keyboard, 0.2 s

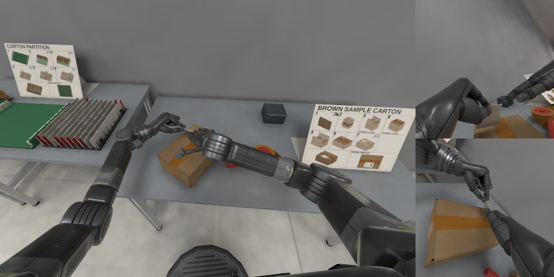R -19 533 396, -2 99 10, -25 -11 96, 29, tips 56 104 74, 27 143 97, 4 154 102, -18 145 98, -40 122 85. L -109 494 507, 84 51 19, -31 73 -61, 0, tips 15 -38 124, 17 -50 125, 6 -44 71, -10 -41 63, -22 -40 57. Base. Head -5 48. Camera 698, 0 75 66, 100 0 0

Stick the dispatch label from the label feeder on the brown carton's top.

R> x1 L> a11 f16 s13
